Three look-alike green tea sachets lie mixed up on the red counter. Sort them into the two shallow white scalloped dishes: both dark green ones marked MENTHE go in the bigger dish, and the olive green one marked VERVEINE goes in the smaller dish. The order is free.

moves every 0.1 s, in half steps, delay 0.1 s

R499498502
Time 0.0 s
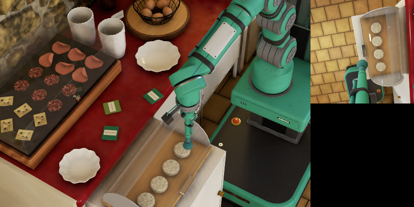C551 R504843486500600500415500553040e564750559

R490504515
R474512536
R456522556
R444528570
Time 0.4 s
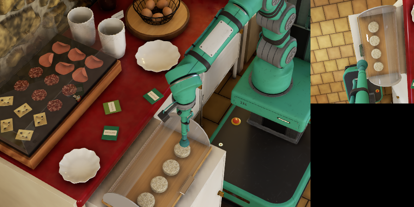C551 R500845491500600500415500553040e563750561

R441530575
R440532577
R440532577
R440534577
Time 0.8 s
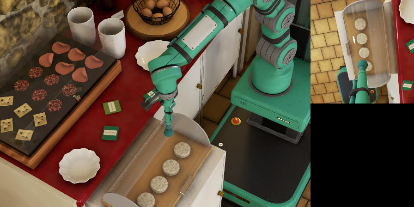C551 R487852507501600500415501553040e559750565

R440534577
R440534577
R441532575
R441532575
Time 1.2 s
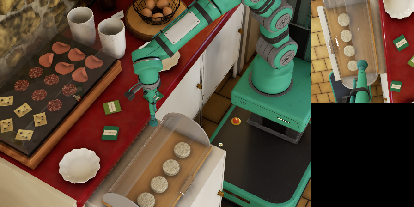C551 R474860524501600500415501553040e553752569

R440534577
R440534577
R441534575
R441534575
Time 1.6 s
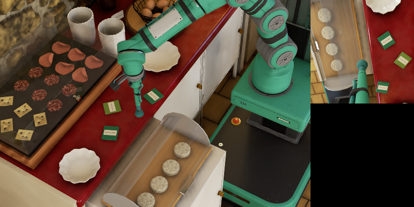C551 R462867538501600499415501553040e545755572

R441534575
R441534575
R441538575
R442540573
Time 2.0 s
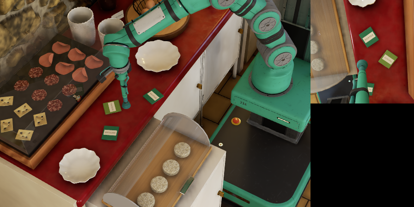C551 R447876557501600500415501553040e534760577

R444544570
R447548569
R455556558
R469560540
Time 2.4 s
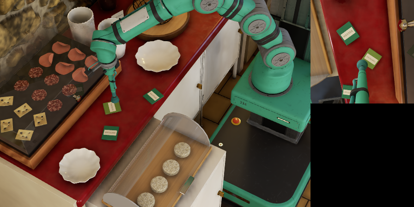C551 R435886573501600500415501553040e523769582

R483544523
R493516508
hold
R503498499
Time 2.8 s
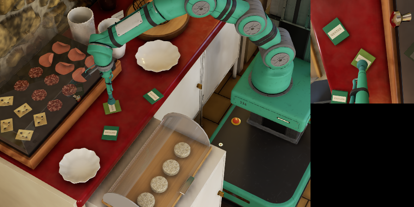C551 R432894577500600500415500553040e517775584

hold
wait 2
R503496499
hold
hold
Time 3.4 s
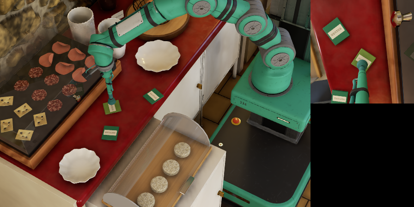C551 R432894577500600500415500553040e518774584

R500502500500500500460
R499518502
R496536503
R496538503
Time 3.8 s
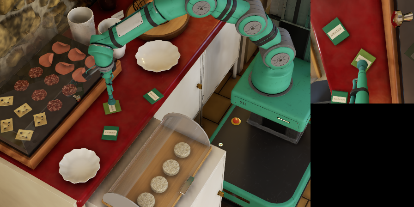C551 R432895577500600500415500553040e517775584

R499526502
R500516500
R502510501
R502504501
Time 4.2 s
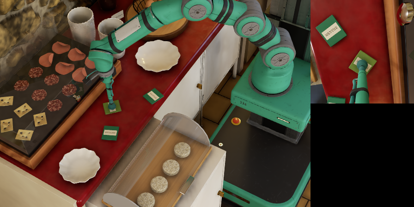C551 R431903577500600500415500553000e514778584

hold
hold
R501472498499500502500
R498442492
R489426467498500504500
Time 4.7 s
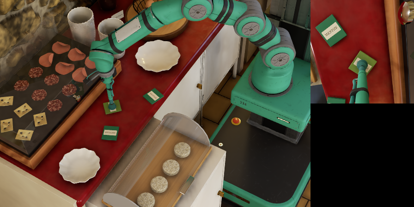C551 R431901577500600500415500553000e515777584

R481434439
R475452416499500502500
R469474406498500504500
R467488400
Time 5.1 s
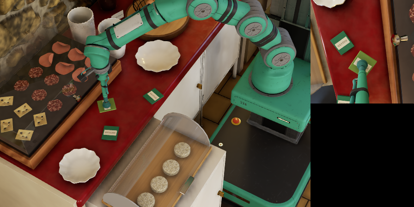C551 R427888565498600499415498553000e517775579

R466496400497500505500
R467498400
R467498400497500505500
R467498400495500504500
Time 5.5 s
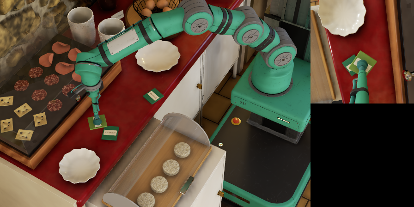C551 R420886543495600498415497553000e512782569

R467500400495500504500
R469504406497500505500
R469510410
R472518421497500505500
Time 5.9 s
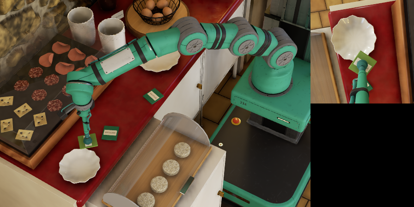C551 R413887522493600497416496553000e507795558

R479530434
R486522458
hold
R498496499496500503500
